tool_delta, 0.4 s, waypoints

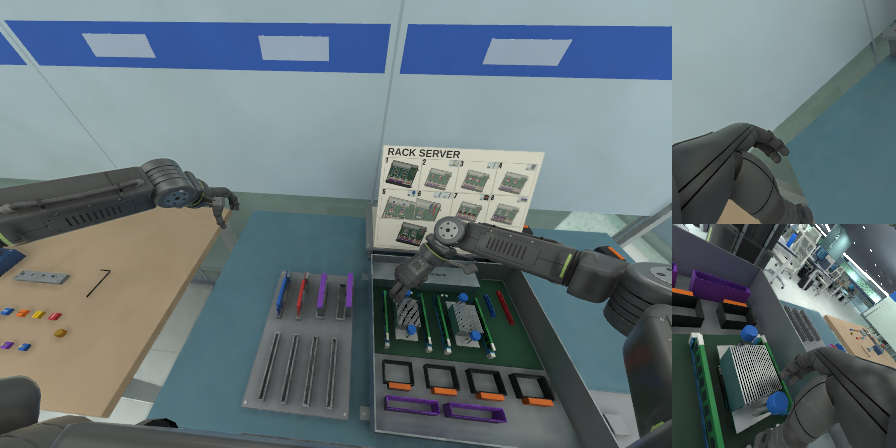R 192 563 289, -1 100 0, -87 -1 -49, 61, tips 13 3 105, 20 76 105, 6 76 105, -8 34 55, -18 33 50. L -290 421 436, 0 100 0, -7 0 -100, 58, tips 13 -4 105, 20 -75 105, 6 -74 105, -8 -34 56, -18 -33 50. Base. Camera 638, 0 72 69, 100 0 0

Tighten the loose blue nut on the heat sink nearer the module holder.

R500525501501501501501t500500500i500500500m500500500r500500499l500500500 L500500500500500500501t500500500i500500500m500500500r500500500l500500500 B500500500
